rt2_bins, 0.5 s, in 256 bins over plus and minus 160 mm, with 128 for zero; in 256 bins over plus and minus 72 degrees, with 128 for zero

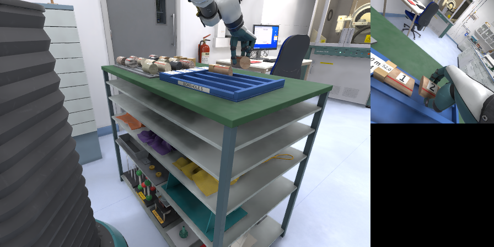R 380 -728 966, 5 -6 -100, 62 -78 8, 42, tips 15 19 124, 24 75 125, 6 76 125, -10 43 56, -22 42 51. Base. Camera -461 -492 1060, 91 -2 -41, -2 -100 1

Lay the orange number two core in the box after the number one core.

0 131 131 99 128 128 128 182 128 128 128 128 128 128 128 128 128 128 128 128 128 128 128 128 128 128
